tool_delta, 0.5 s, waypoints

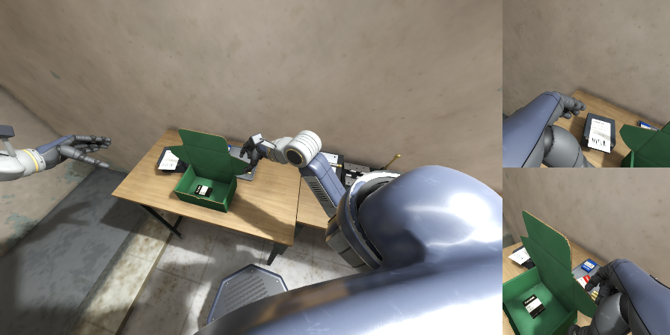R -25 449 364, -54 84 -8, -19 -3 98, 35, tips 15 12 124, 15 81 125, 6 44 74, -10 40 66, -21 39 59. L -458 392 356, 68 67 32, 43 0 -90, 96, tips 15 12 123, 21 -106 124, 4 -106 125, -13 -107 122, -28 -104 102. Base. Camera 685, 0 80 60, 100 0 0

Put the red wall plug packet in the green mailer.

R432585523520505473501t500500500i500500500m500500500r500500499l501500499 L500499500500500500500 B500500500
